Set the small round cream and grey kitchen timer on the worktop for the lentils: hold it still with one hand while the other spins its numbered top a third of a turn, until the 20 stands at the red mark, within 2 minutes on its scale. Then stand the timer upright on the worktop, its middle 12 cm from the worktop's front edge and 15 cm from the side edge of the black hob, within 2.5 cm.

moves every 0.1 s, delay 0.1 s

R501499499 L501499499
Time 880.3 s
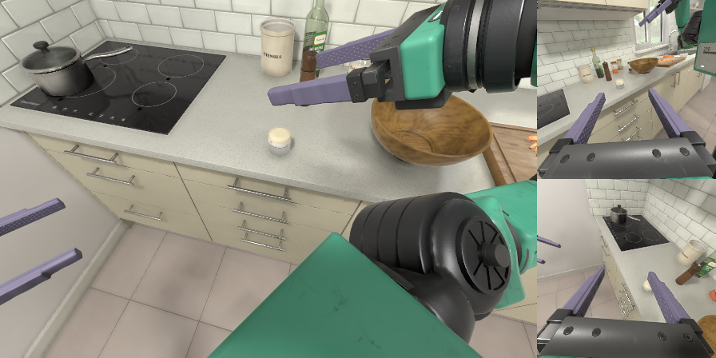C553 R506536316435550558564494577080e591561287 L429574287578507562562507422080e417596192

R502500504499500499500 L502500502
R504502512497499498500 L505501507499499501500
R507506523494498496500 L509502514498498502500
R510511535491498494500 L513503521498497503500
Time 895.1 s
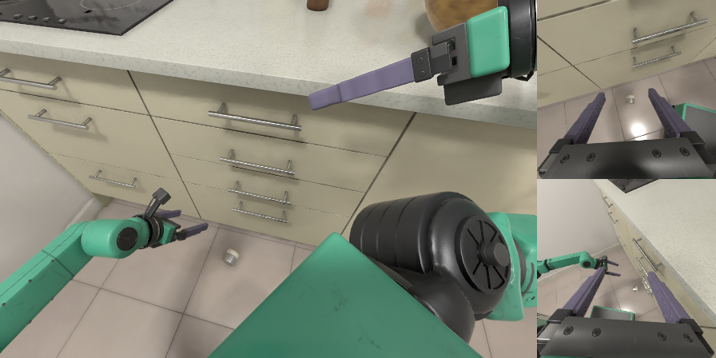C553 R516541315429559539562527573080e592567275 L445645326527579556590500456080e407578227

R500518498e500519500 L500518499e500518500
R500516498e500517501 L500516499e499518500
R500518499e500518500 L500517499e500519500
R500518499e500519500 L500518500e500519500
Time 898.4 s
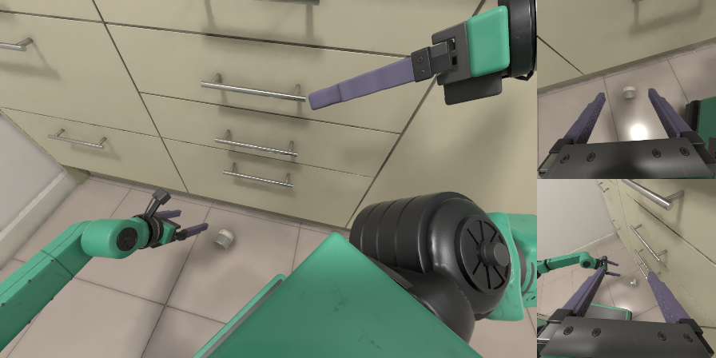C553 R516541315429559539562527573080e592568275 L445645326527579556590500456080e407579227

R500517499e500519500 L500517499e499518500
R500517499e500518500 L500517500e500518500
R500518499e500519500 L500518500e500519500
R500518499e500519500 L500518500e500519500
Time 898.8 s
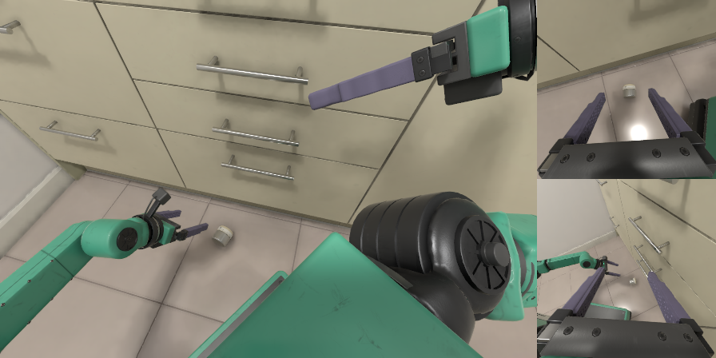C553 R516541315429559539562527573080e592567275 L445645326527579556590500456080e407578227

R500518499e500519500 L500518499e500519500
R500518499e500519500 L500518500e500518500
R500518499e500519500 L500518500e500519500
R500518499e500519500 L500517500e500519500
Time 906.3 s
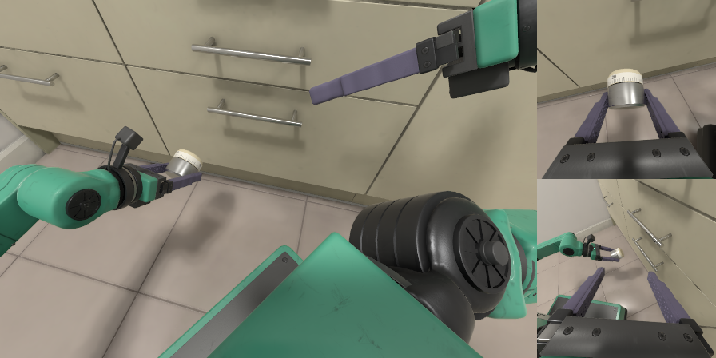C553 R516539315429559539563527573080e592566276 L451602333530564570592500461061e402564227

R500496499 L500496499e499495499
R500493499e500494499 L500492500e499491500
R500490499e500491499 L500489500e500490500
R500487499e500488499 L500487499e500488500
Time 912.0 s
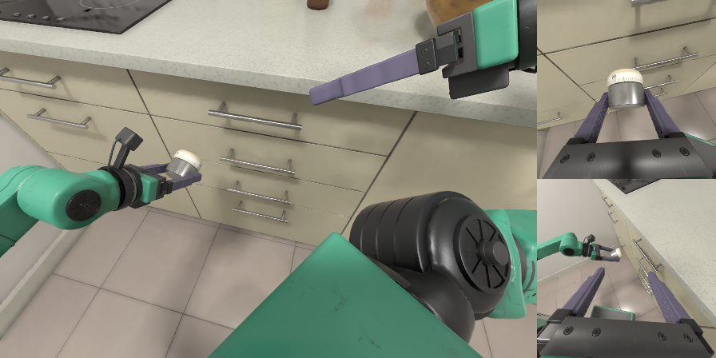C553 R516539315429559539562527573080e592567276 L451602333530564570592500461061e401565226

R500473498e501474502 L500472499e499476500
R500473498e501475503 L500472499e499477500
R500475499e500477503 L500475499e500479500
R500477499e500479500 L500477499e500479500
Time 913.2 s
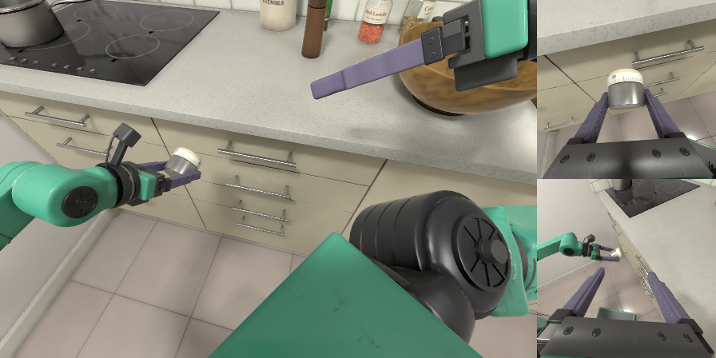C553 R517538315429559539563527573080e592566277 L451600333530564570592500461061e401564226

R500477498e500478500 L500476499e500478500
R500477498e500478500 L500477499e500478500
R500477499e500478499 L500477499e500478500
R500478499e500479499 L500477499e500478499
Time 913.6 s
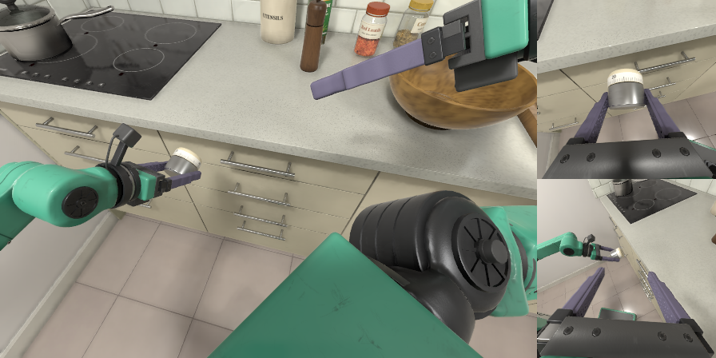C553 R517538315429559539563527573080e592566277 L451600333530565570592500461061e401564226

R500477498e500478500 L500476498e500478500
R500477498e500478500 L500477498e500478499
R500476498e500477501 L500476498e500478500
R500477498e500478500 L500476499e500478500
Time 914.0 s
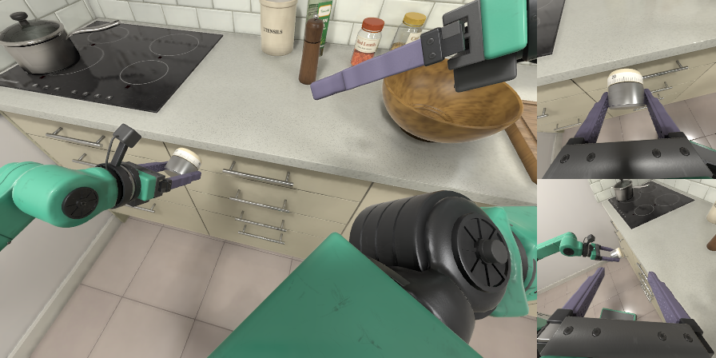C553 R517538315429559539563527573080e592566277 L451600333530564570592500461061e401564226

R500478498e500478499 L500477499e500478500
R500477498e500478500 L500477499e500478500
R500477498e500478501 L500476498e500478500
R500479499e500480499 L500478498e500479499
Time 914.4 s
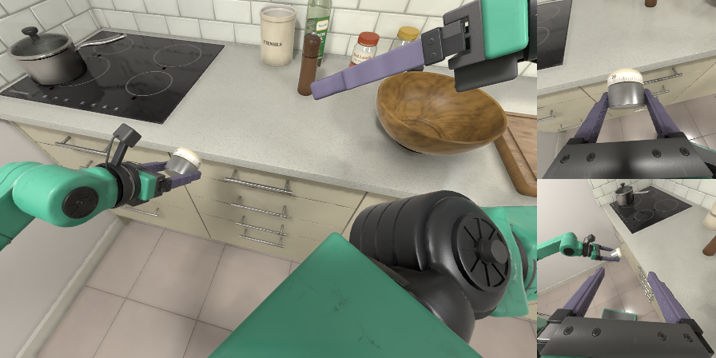C553 R517538315429559539563527573080e592566277 L451600333530565570592500461061e401564226

R500482499e499483497 L500482498e500480499
R500486498e499487496 L500486499e500484500
R500490498e500491498 L500490499e500490500
R500494498e500495500 L500494498e499495500
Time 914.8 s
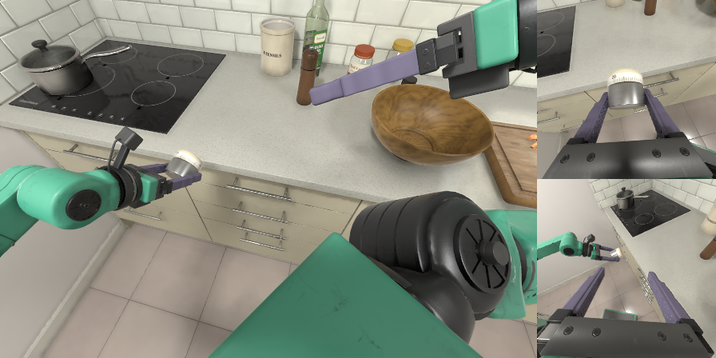C553 R517539315429559539562527573080e592567276 L451602333530564570592500461061e401564226

hold
hold
hold
R500503506498500501500 L503497503502502499500
R500508516496499502500 L507497508504504499500
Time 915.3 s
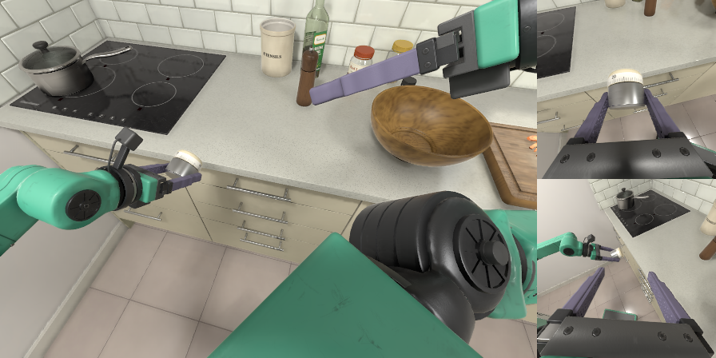C553 R517539315429559539562527573080e592566276 L451602333530565570592500461061e401563226

R500515528494499503500 L513497516506505498500
R500521537491499503500 L518496521508507498500
R500525541490499504500 L520496523509507498500
R499528541491500505500 L521495523510507498500
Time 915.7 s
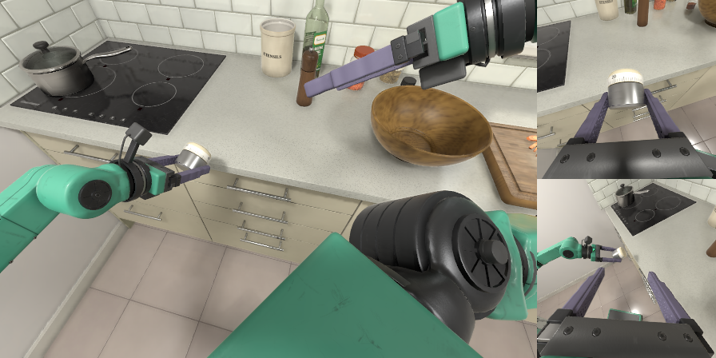C553 R516547329426560530559538571080e592566277 L458601341539557573588502452061e406569233

R499529539492500506500 L522495522511507498500
R498529537492500506500 L522495522511506498500
R496531536492500506500e497501516 L523495522511506498500
R494533536491501506500e496502519 L524494521511506498500
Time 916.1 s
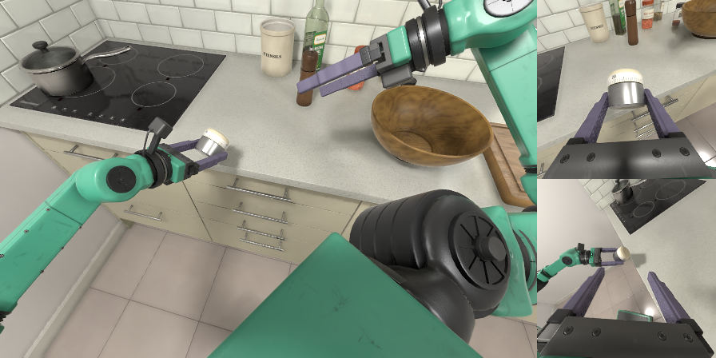C553 R515559345421557522555551566080e591566279 L466600351547546576583507445061e413575238

R492534534491501507500 L526494521511505499500
R488533532491501507500 L527495520512504499500
R482532528491501508500 L527494518512504499500
R477530523491500508500 L526494517511503499500
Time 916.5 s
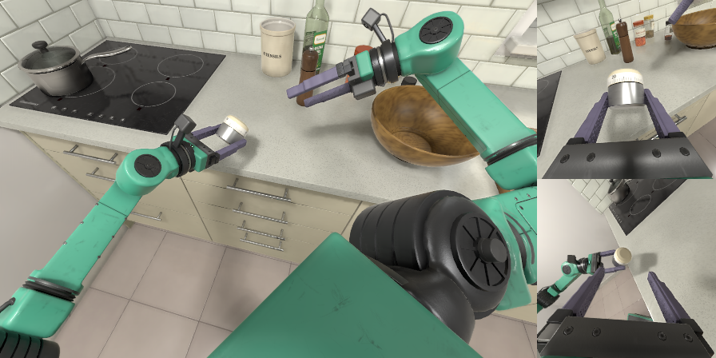C553 R511574360415551514549566557080e589565288 L477598361554532578578515439061e425583244

R478521514493500507500 L521494512509502499500
R482511506495500505500 L514495507506501499500
R488504500 L507496502503501499500
R495500498499500501500 L503497498
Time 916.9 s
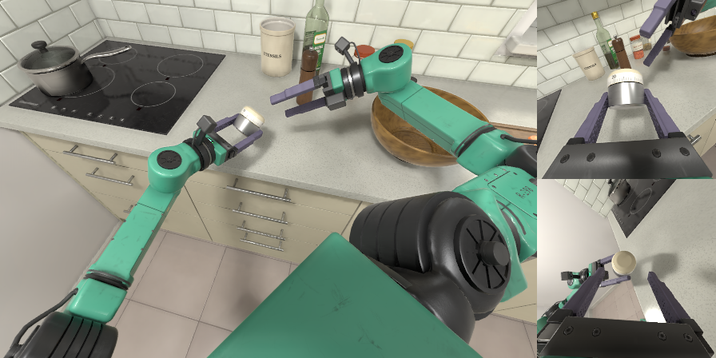C553 R502585368410544507541577549080e586564297 L486597367557521579576521439061e437587248

L501498497501500500500
R500498499
hold
hold
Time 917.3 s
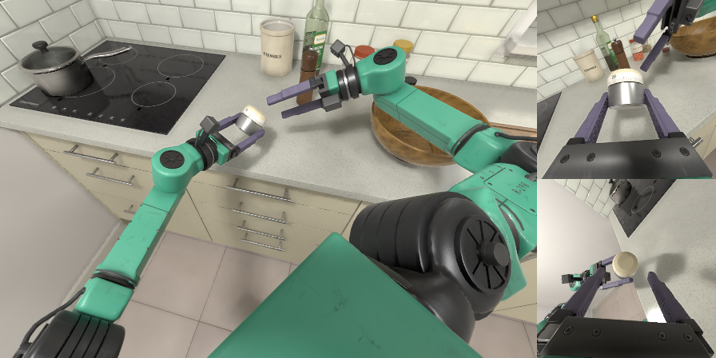C553 R501585368410543506541578548080e585564298 L487596368558520579576522439061e439588249

hold
hold
hold
L500497496
hold
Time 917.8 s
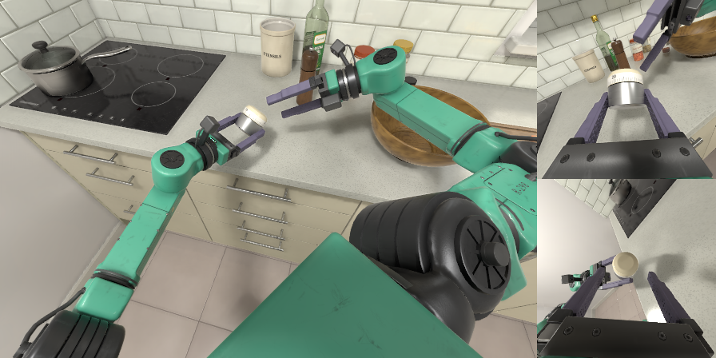C553 R501585368410543506541578548080e585564298 L487596367558520579576522439061e438588249

hold
hold
R494501498
R487503498501501500500e497503504
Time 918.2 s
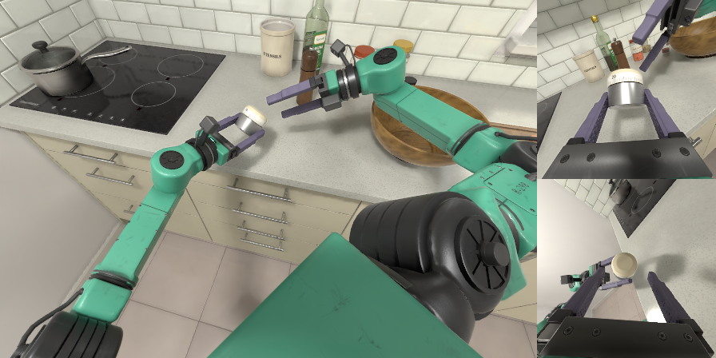C553 R501585368410543507541578548080e585564298 L487596367558520579576522439061e438588249

R482506499
R479507499
R480507499e496490511
R484506499e497488510
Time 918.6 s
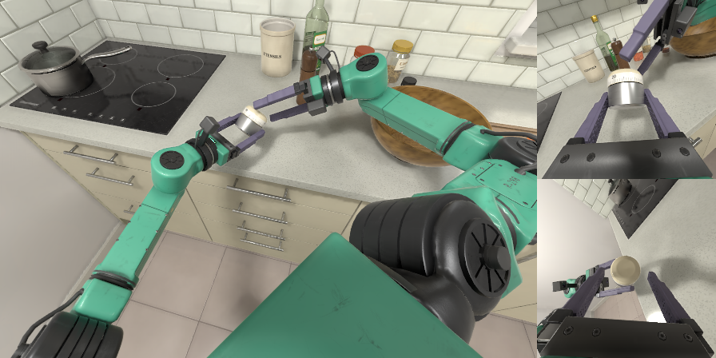C553 R492589368410543507541578548080e584563302 L487596367558520579576522439061e438588249

R489504499e498492506
R494502499e498494505
R497500498e498497504
hold
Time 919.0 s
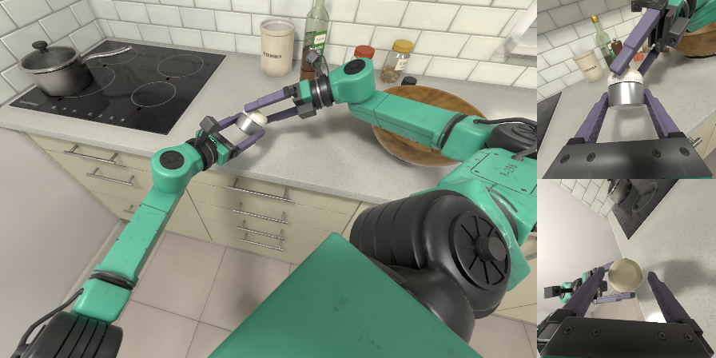C553 R488591369410543507541578548080e583560303 L487596367558520579576522439061e438588249

hold
hold
R501498498501500500460
R501499498501500500460
R500499498500500500460
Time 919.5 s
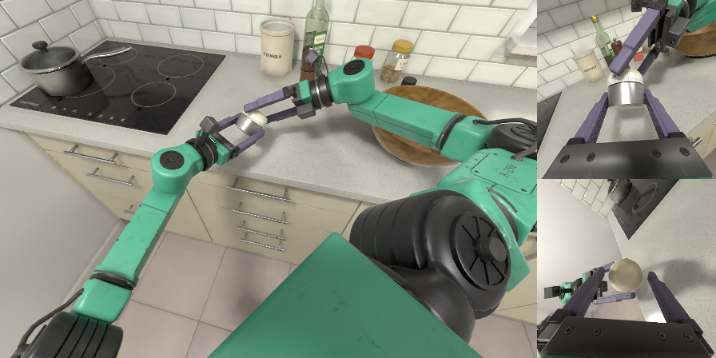C553 R488591368410543508541577548079e583560303 L487596367558520579576522439061e438588248

R500499499500500500490
R500499499498502499490
R500499499496504497490
R500499499493507494500
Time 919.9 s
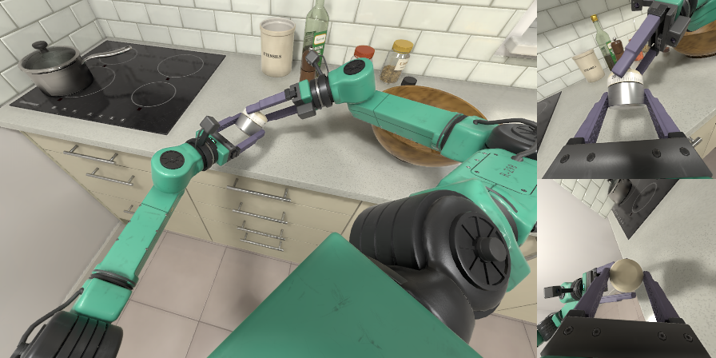C553 R488591369410544508542578547061e583560303 L487596367558521579576522439061e438588249

R500500499490511492500
R500499499489512490500
R500499499489512490500
R500500499489513490500
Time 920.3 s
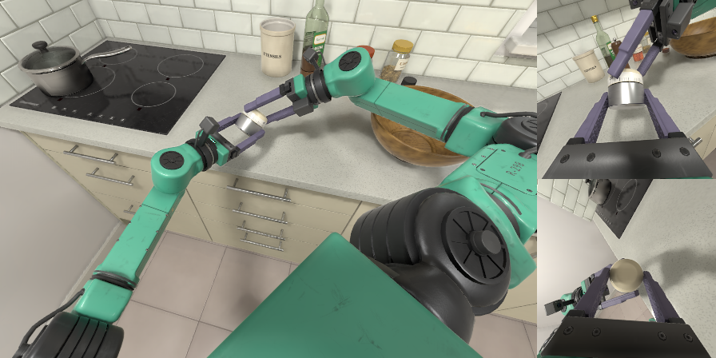C553 R488591369418555513556577530061e583557304 L487596367558520579576522439061e438588249

R500500499489513490500
R500500499489513490500
R500500499489512490500
R500500499489512490500
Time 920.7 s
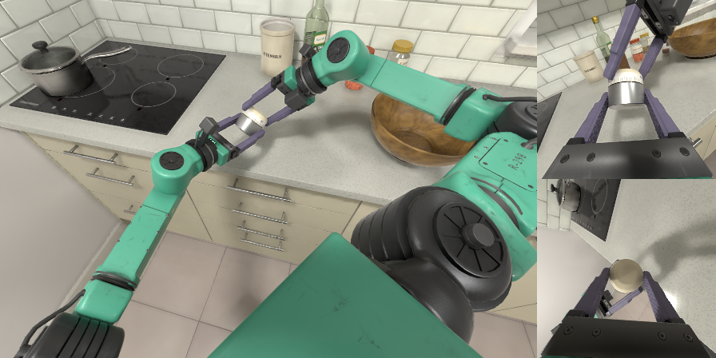C553 R489591369430569517571571504061e581554307 L487596367558519579576522439061e438588248

R501500499489513490500
R501499499489513490500
R500499499489512490500
R500500499489512489500
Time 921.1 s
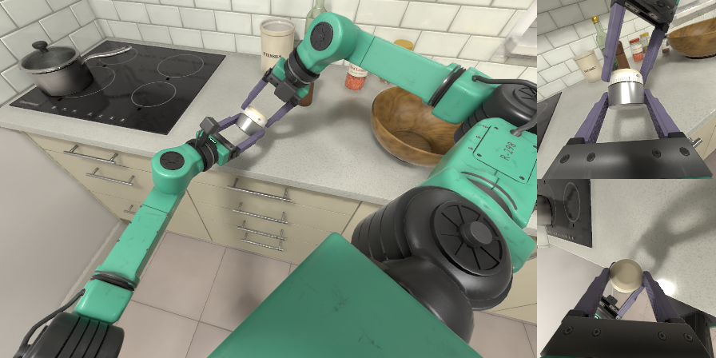C553 R489591369444581515579558479061e577551313 L487596367558520579576522439061e438588248

R500500498489513489500
R500499498489513490500
R500499498489512490500
R500499498489512490500
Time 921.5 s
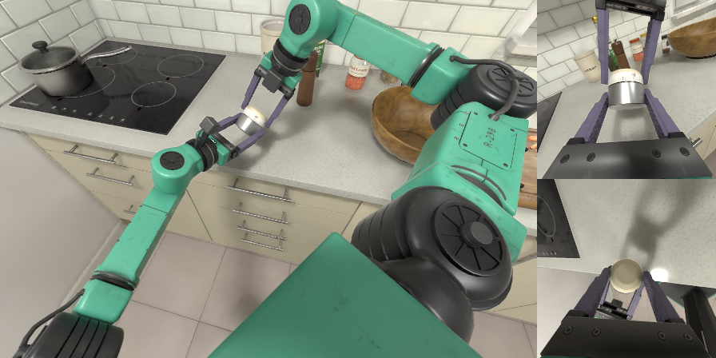C553 R489591368459591508580540455061e570549319 L487596367558520579576522439061e438588248

R500499498489512490500
R500499498489512490500
R500499498489513490500e478490510
R500499498489513490500
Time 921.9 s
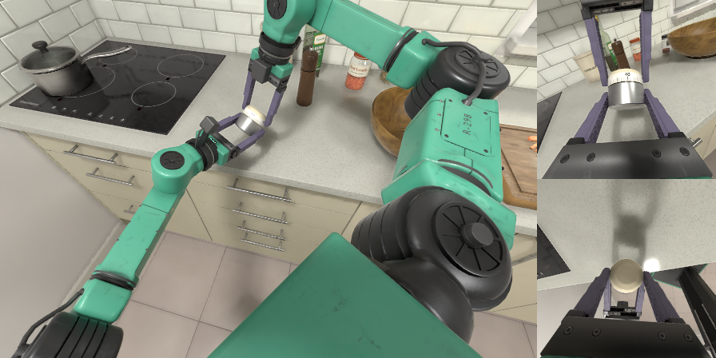C553 R489591368474597498575518436061e560546325 L487596367558520579576522439061e438588248

R500498498490512490500
R500499498490512490500
R500499498490513490500
R500499498490513490500
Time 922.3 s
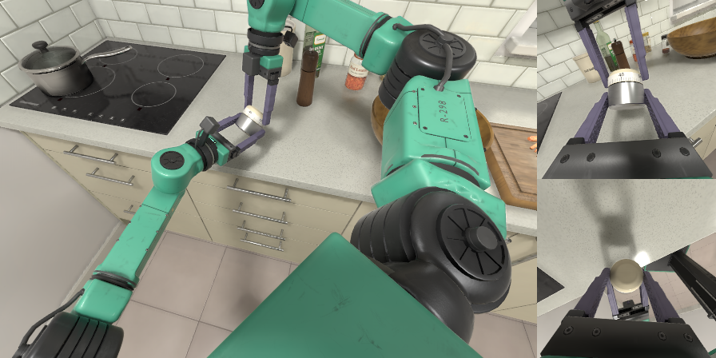C553 R490592368488598484563495422061e550543329 L487596367558520579576522439061e438588248

R500499498490513491500
R500498498491511492500
R499498499493509493500
R499499499496507495500
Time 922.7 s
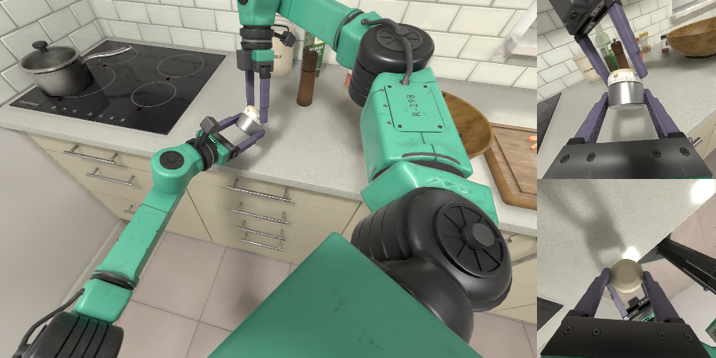C553 R490591368499594467544471415061e535542331 L487596367558520579576522439061e439588248

R500499498499504498500
hold
R500498499501501500500
hold
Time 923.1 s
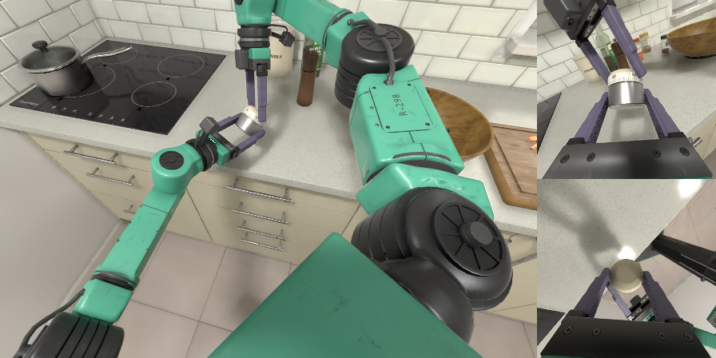C553 R490591368500593464540467414061e534542331 L488596367558520579576522439061e439588248

R499499499
hold
R500499499 L500499498499500500519
hold
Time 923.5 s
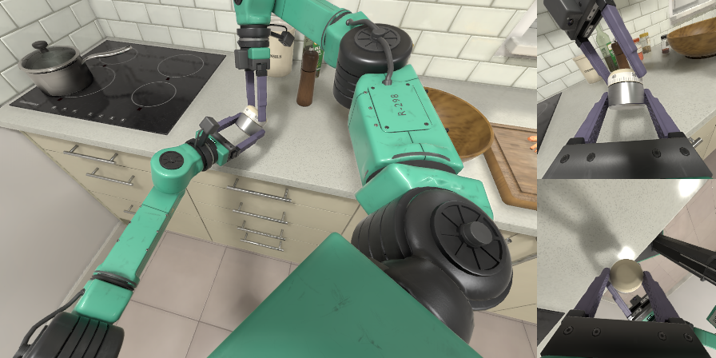C553 R490591368501593464540467415061e533542331 L487596367558520579576522439061e439588248

hold
hold
hold
hold
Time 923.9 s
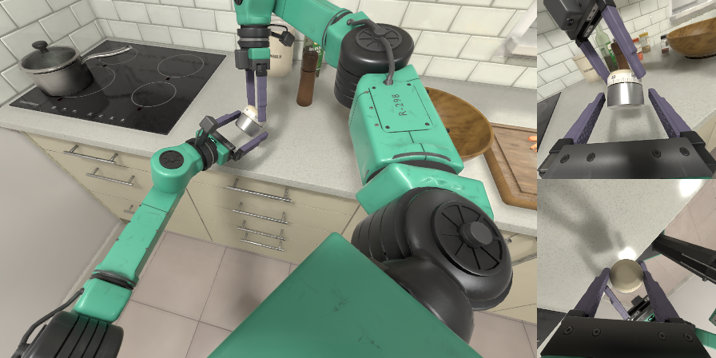C553 R490592368500594465539468414061e533542332 L487596367558520579576522438080e438588248

L498499495
L494497490
R499498498501498500500 L486494481
R497499499502496500500 L475491470
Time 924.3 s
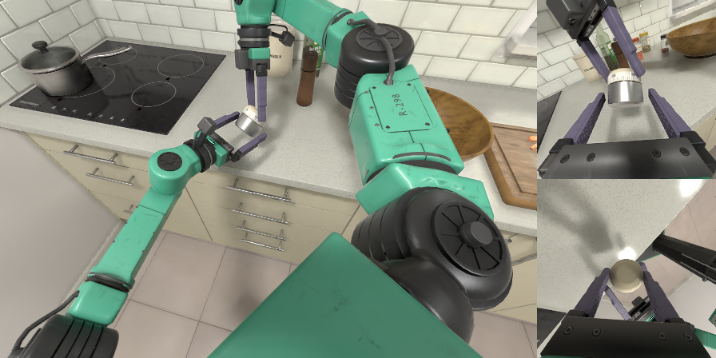C553 R490592368500594465539468414061e533542331 L486596365558520579576522439080e436588247

R495499500505492500500 L467489464499499500500
R493499502508488501500 L462489465496498499500
R492499504509485501500 L458492470493498498500
R492499506509485501500 L454495477490497497500
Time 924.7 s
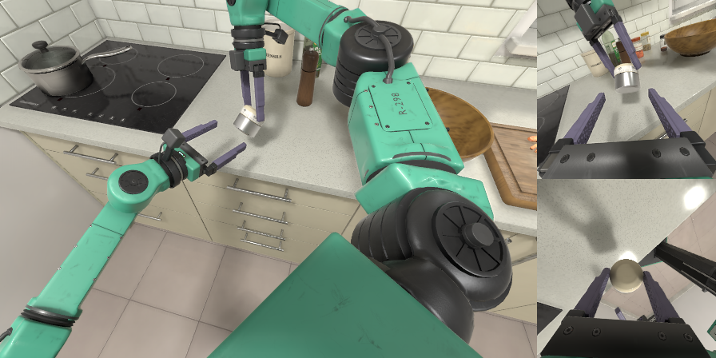C553 R488592369504596472550474417061e533541332 L473592352556522580577520440080e420588235

R492500506509485501500 L451498486488496496500
R491501505509484501500 L449501496488495496500
R491500505510484501500 L455502501490496497500
R491500505510484501500 L468503502493497498500
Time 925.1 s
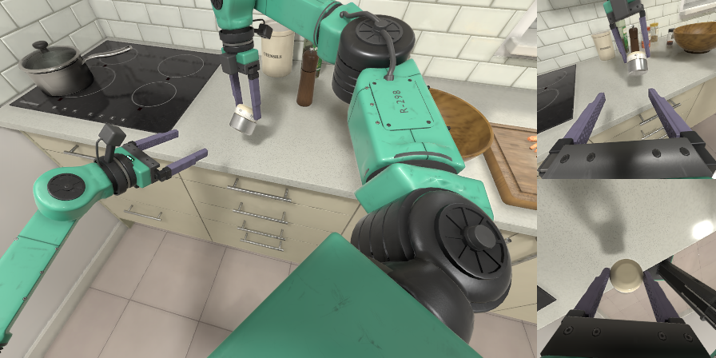C553 R484593373508599487569485429061e533540331 L452592346553533578582506443080e411582228

R491500505509485501500 L482502502496498499500
R491500505509485501500
R490500505509484501500 L499499499
R490500504509484500500 L500499498
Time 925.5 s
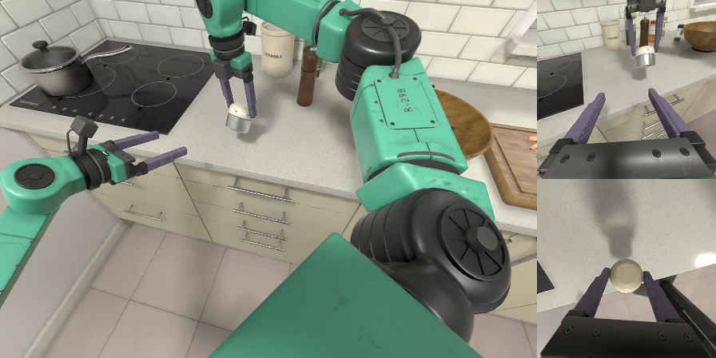C553 R480593376508600503584496446061e534539331 L442593347551537577583499445080e410580229

R490501504510485500500
R490501505510485501500
R490501505509484501500
R490501504509484501500
